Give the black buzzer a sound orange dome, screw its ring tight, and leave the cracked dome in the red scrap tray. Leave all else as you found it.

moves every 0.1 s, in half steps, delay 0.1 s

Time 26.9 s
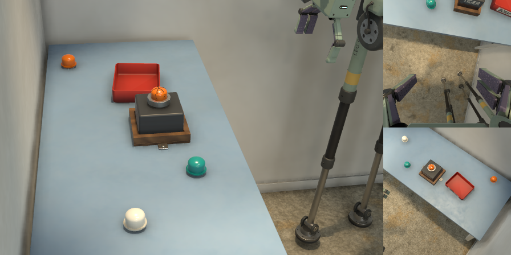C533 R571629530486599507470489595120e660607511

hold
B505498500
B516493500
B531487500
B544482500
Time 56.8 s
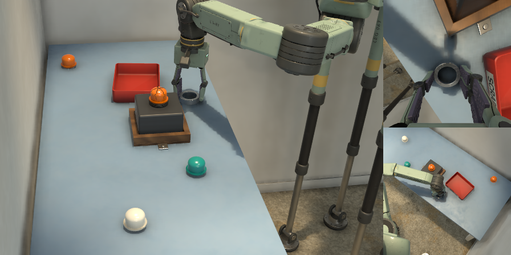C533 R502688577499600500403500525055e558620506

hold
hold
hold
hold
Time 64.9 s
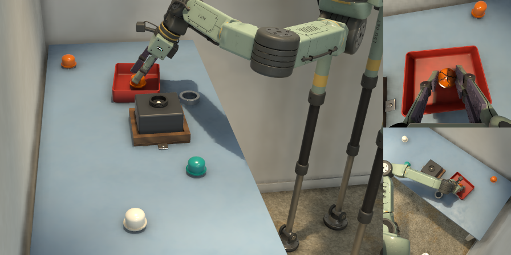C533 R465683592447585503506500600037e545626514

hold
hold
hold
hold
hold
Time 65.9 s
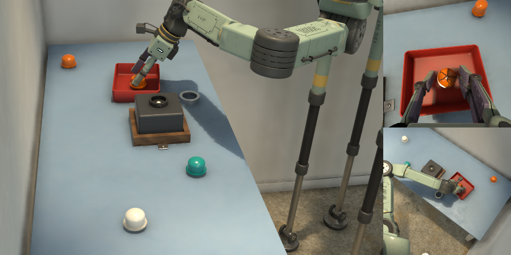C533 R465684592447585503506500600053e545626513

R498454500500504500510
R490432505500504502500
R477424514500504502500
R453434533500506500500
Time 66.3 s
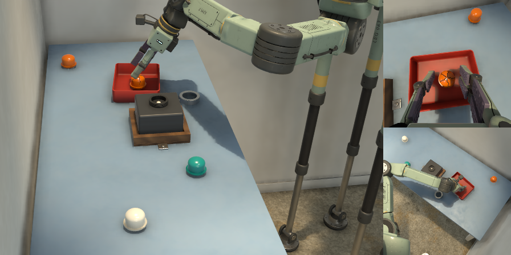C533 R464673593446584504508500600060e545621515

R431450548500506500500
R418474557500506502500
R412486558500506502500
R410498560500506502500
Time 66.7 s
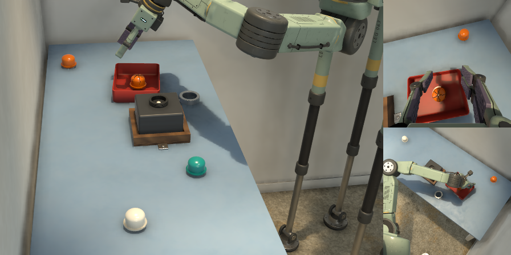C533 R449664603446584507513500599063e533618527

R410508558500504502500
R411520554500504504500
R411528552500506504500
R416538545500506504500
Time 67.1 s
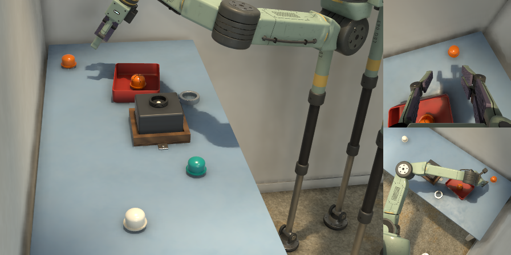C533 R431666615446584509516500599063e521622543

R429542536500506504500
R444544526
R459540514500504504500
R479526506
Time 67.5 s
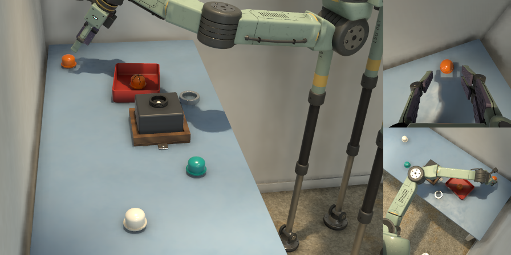C533 R417674622446583511520500598063e515628553

hold
hold
hold
hold
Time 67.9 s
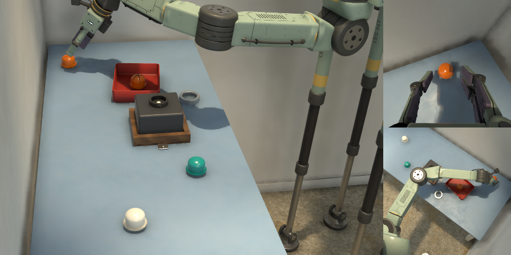C533 R416676622445583511521500598063e515629553

hold
R490512497
R477524496
R476532499
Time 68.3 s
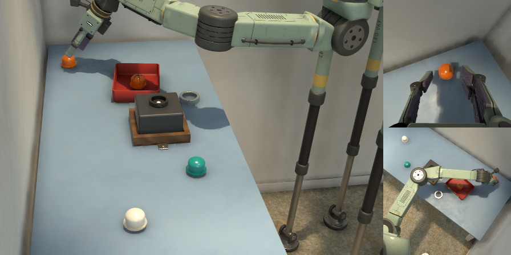C533 R413679622445583511521500598063e515631555

R478528504
R484522504
R490516501
R496508500
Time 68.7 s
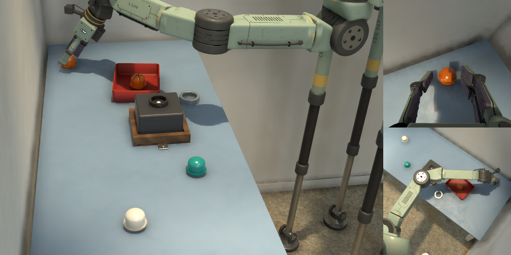C533 R410684622445583511521500598063e513634558

hold
hold
R498500500500500500465
hold
hold
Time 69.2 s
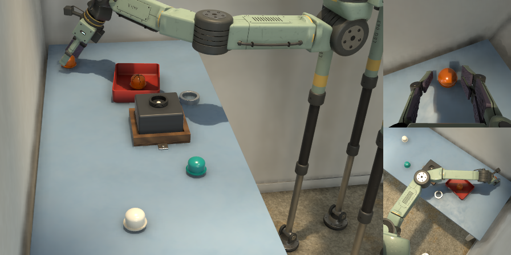C533 R410684622445583511521500598059e513634558

hold
hold
hold
hold
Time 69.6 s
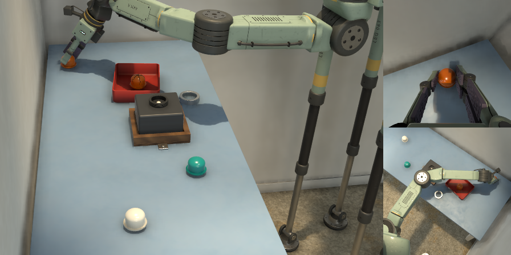C533 R410684622445583511521500598037e513634558

hold
hold
hold
hold
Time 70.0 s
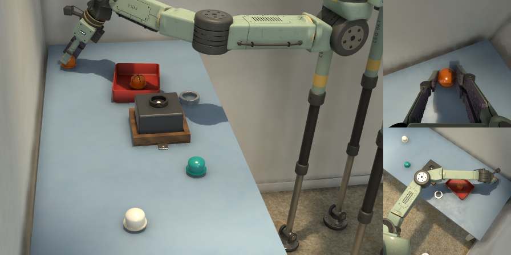C533 R410684622445583511521500598037e513634558

hold
R502480498500496500500
R507458491500492498500
R523442473500488498500
R541444453500486498500
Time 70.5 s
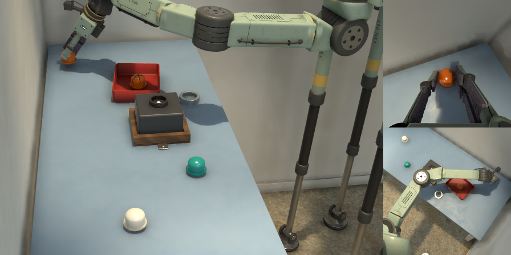C533 R412677620445583509516500599037e514630556

R556448436500486498500
R563458427500486496500
R568464422500486496500
R570468420500486498500
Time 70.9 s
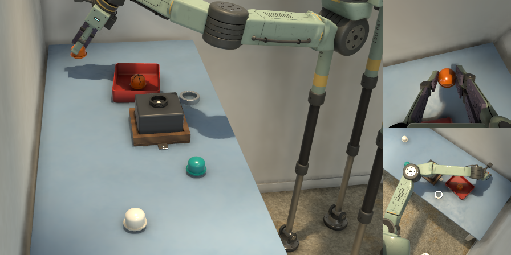C533 R422668608445583504507500600037e520624545

R572472420500486498500
R572474418500486496500
R572478418500486496500
R570480420500486498500
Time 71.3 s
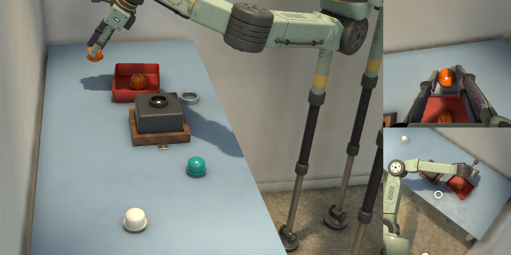C533 R439662589445584498496500600037e535617525

R572482420500486498500e568492439
R572482418500484498500
R572486418500484498500
R574486416500486500500
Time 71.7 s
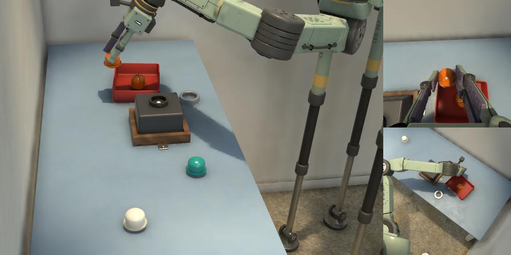C533 R453658572446584492485500599037e550615513

R572486418500486500500
R572490418500486498500
R574492416500484498500
R572494416500486500500
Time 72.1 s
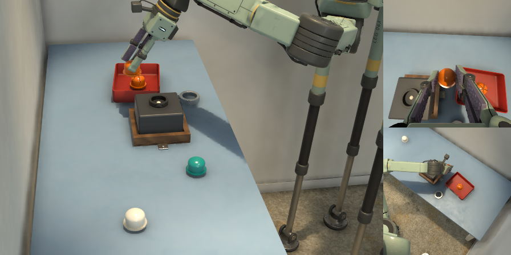C533 R468656555447584487476500597037e568614503

R568496420498486502500
R561502429498486500500
R547512447500486500500
R530518465500490500500
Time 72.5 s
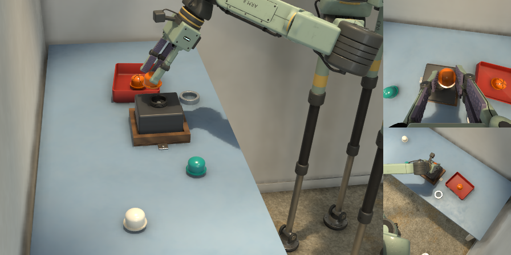C533 R480656541447583481466500594037e585616498

R516516480500494500500
hold
R502502500
hold
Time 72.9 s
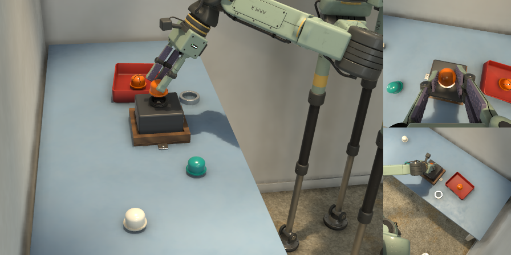C533 R482658538448583480464500593037e587617498

hold
R500508500
R500518500
R500522498
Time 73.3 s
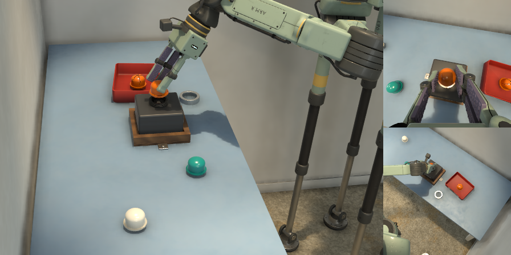C533 R483660538448583480464500593037e587618497

R500518498
R500514500
R500510500
R500506500
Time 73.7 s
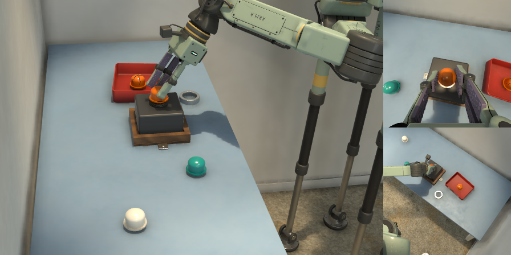C533 R483663538448583480464500593037e587619497

hold
hold
hold
R500502500500500500523
hold
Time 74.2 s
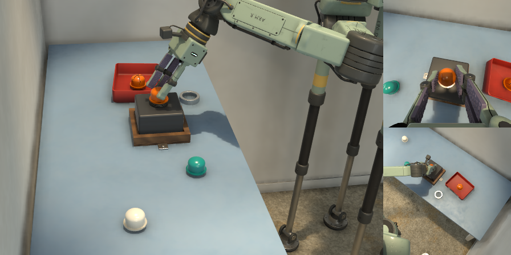C533 R483663538448583480464500593037e587619497

R500500500
hold
hold
hold
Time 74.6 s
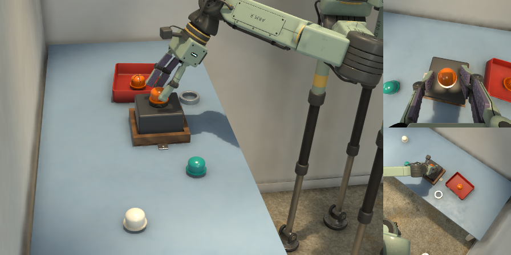C533 R483663538448583480464500593060e587619497

R500496500500498500500
R500478500506492495500
R503460506513486491516
R513456529519480486500
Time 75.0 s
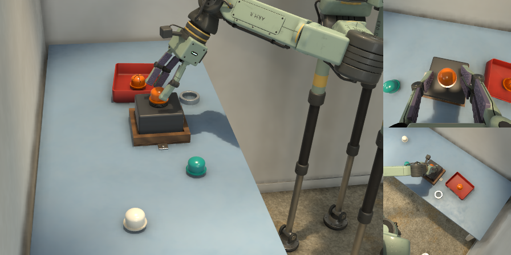C533 R483662538449584480462499592060e587618497

R526464554522474482500
R537488581522472480500
R542512594522472480500
R544530596520470480500
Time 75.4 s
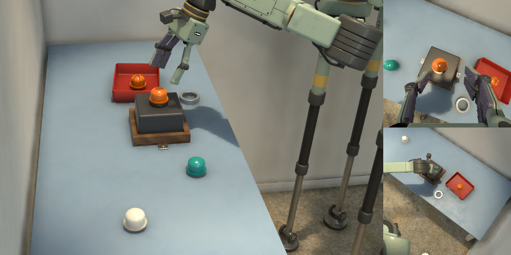C533 R489655551464592486444491582076e578611501

R544540594520470478500
R542554590518470478500
R536564579516470478500
R529574561516468476500
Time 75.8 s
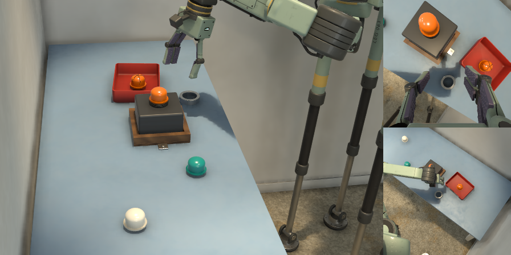C533 R498665570481598492426491567076e566609506

R521578542514470476500e454536507
R512572521512474479500
R505558508508480483500
R502532500505488491500
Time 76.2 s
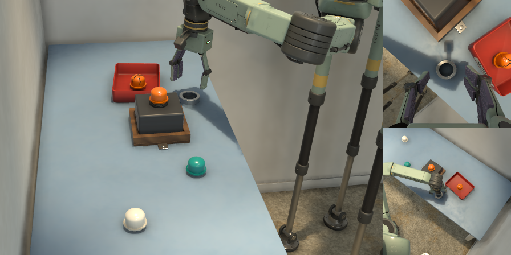C533 R501678577496600498414498552076e560615507

hold
hold
R500500500500500500500
R498502500
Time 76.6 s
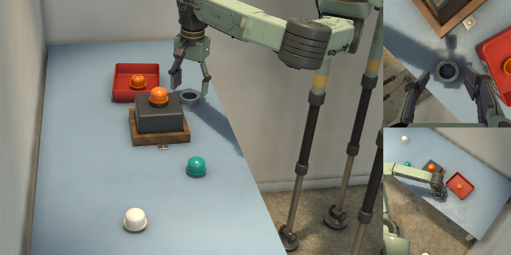C533 R502682577500600500412500547076e559617507

R498514498
R498528498
R500530498
R500522500
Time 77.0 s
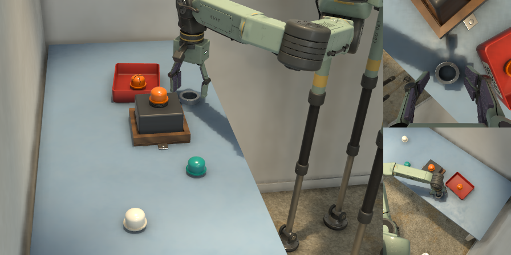C533 R501686577500600500412500547076e558619507

hold
hold
hold
R500500500500500500467
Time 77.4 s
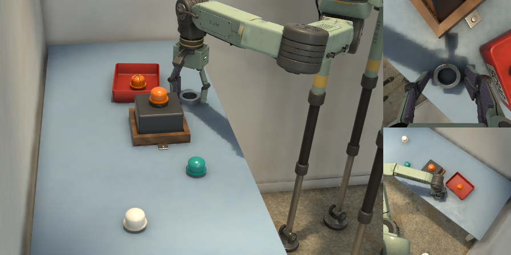C533 R501688577500600500412500547076e558619507

hold
R500502500
hold
hold
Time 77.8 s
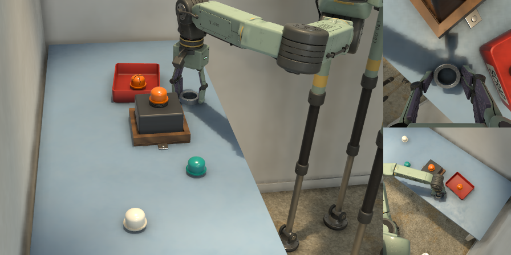C533 R501688577500600500412500547056e558620507

hold
hold
hold
hold
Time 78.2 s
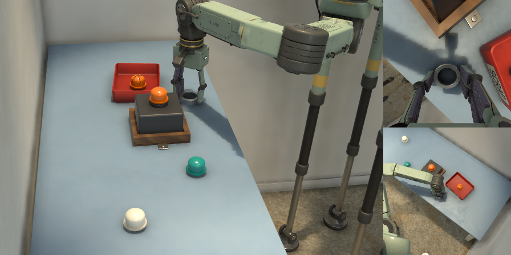C533 R501688577500600500412500547055e558620507

hold
R500478500500490500500
R500452498500478500500
R495426490500470500500
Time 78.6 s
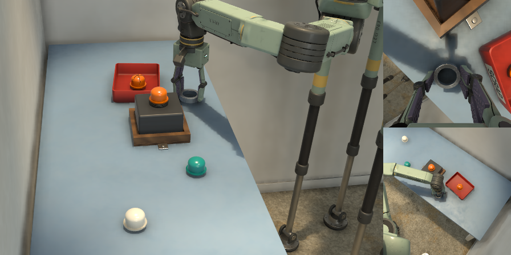C533 R501684577500600500409500540055e559617507

R490412481500464500500
R482410464500462500500
R474412448500462500500
R467424433500462498500e522474502
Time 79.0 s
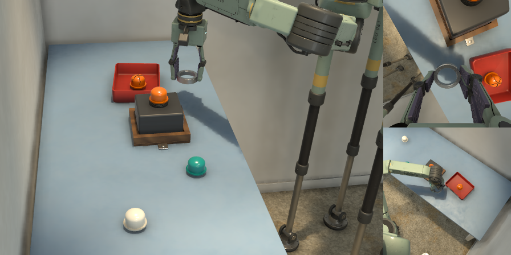C533 R498666570500600500401500515055e564607508

R459436420500460498500
R455452412500460500500
R454462408498462500500
R456478410498462500500
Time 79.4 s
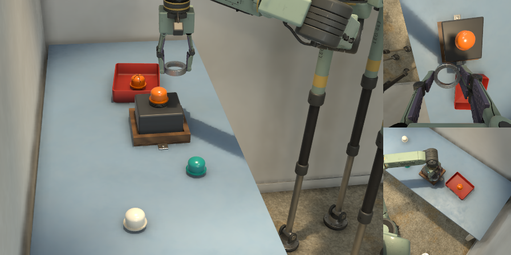C533 R489654552501600500401501486055e567604508

R457492416498462502500
R467510433498466502500
R479520458498474500500
R490518479498484500500
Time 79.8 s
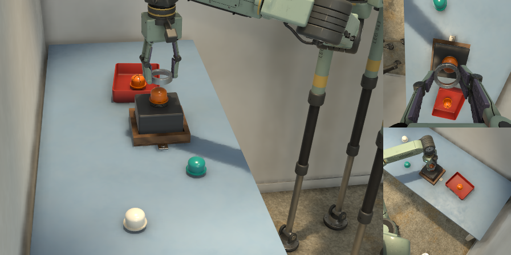C533 R482654539500600500406500465055e567603508

hold
hold
hold
hold
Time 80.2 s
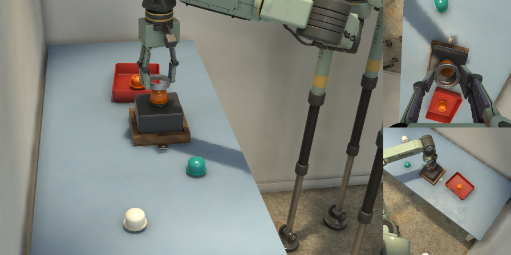C533 R482656538500600500408500461055e567604508

R500518500
R502536500
R502544498
R500540500
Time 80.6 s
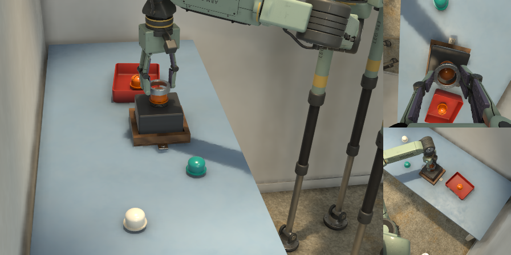C533 R482662538500600500408500461055e567606507

R500532500
R500524500
R500512500
hold
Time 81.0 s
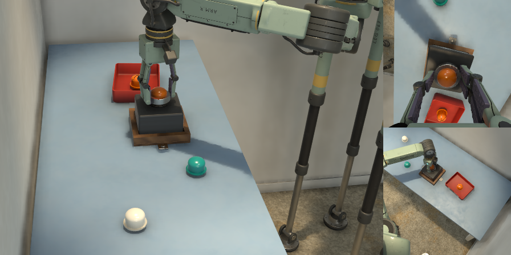C533 R482666538500600500408500461055e567608506

hold
R500504500500510500500
R500504500500522500500
R500504500500542500500e497520492
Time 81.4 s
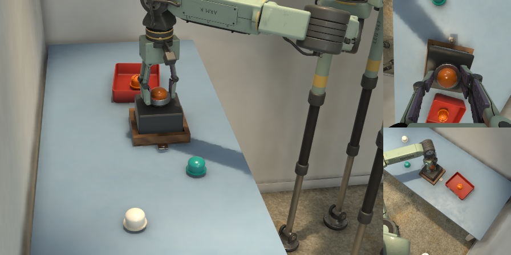C533 R482666538500600500406500465055e567608506

R500504500500562500500
R500504500500586500500
R500504500500604500500
R500504500500614500500
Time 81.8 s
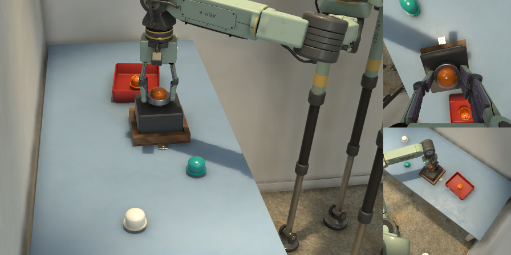C533 R482666538500600500401500514055e566612505

R500504500500614500500
R502504500500614500500
R502504500500618500500
R502504500500618500500
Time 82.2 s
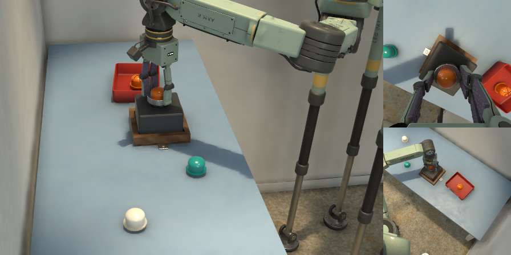C533 R482666538500600500451500587055e564618504

R502504498500616500500
R502504498500616500500
R502504498500616500500e502506498
R502504498500616500500
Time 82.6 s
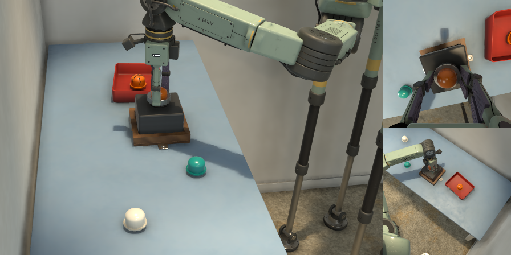C533 R481667538500600500529500596055e564621503

R502504496500616500500
R502504496500616500500
R502504496500616500500e504488502
R502504496500614500500
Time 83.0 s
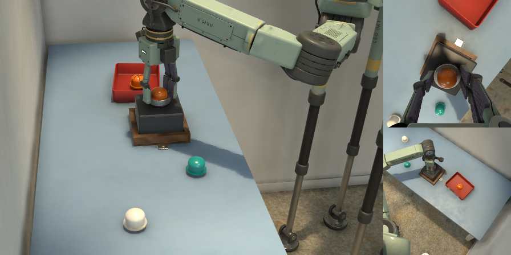C533 R482667538500600500590500543055e564622503

R502504496498614500500
R499504494498616500500
R499504494498614500500e502486502
R499504494498614500500
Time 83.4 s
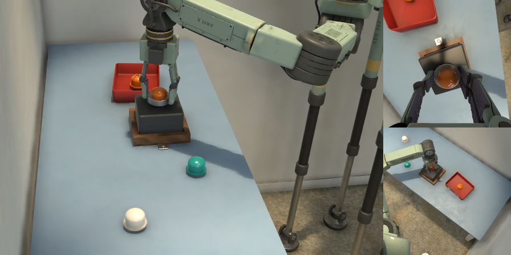C533 R482667538500600500593500464055e564622503

R499504494498616500500
R497504494500616500500
R498504496500614502500e502496500
R498504496500614502500e504484502
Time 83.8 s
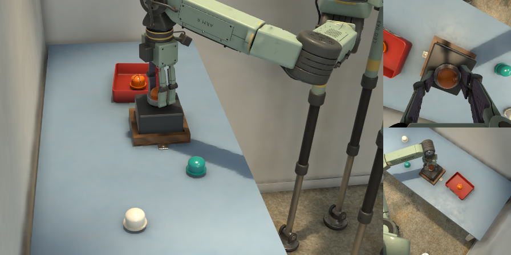C533 R482667538500600500537500407055e564622503

R498504496500608502500
R498504496500570502500
R498504498500530502500
hold
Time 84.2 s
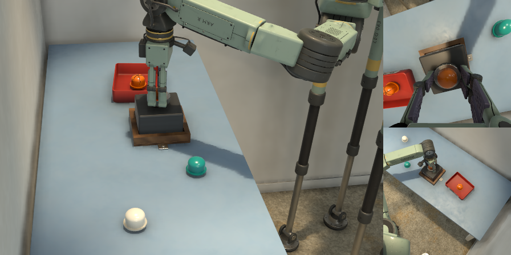C533 R482667538500600500487500401055e564622503

hold
R498504498500494500514
R498504498500486500500
R498502498500464500500
R500498500500442500500
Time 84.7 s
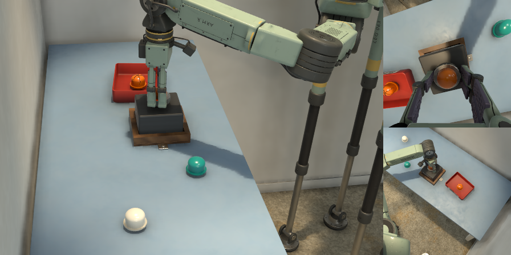C533 R482667538500600500494500400064e564622503

R500498500500416500500
R500500500500398500500
R500500500500388500500
R500500500500384500500
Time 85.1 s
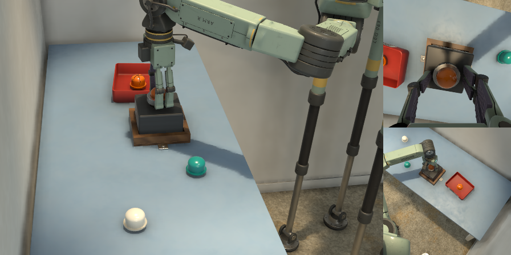C533 R482667538500600500554500416069e565618504

R500500500500386500500
R500498500500386500500
R500498500500386500500
R500500500500386500500
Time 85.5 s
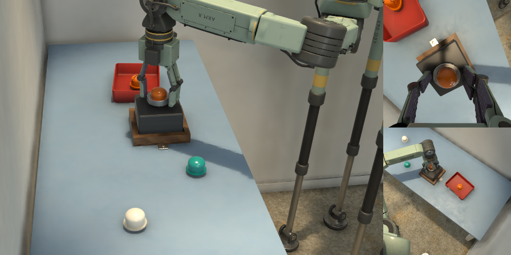C533 R482667538500600500599500483069e566613505

R500500498500386500500
R500500500500386500500e502494502
R500498500500388500500
R500500500500386500500e500504498
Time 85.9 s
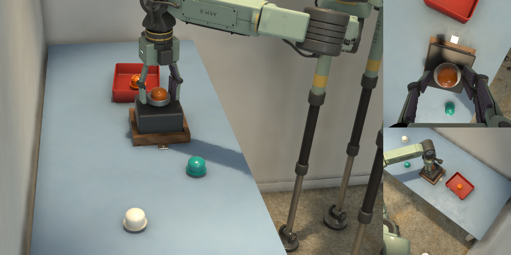C533 R482667538500600500580500561069e566610506

R500498500500386500500e500504498
R500502500500386500500
R500500500500384500500e498504500
R500498500500386500500
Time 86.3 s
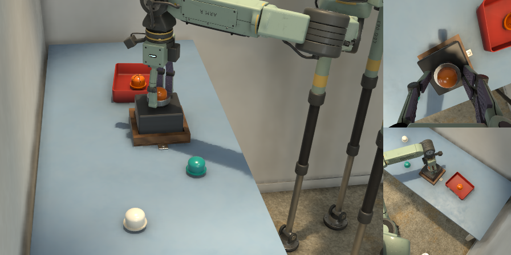C533 R482667537500600500510500599069e566609506

R500500500500384500500e500500500
R500500500500384500500e498506498
R500500502500386500500
R500500500500384500500e498490504
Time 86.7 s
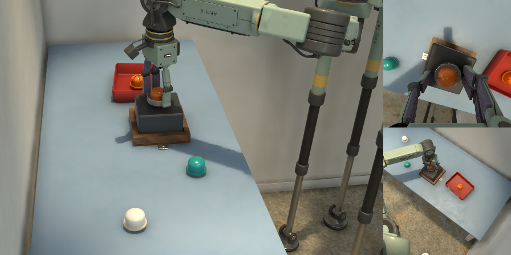C533 R482667538500600500434500575069e567610506

R500498500500384500500e498500500
R500500500500384500500
R500502500500386500500e498502500
R500500500500388500500e498508498
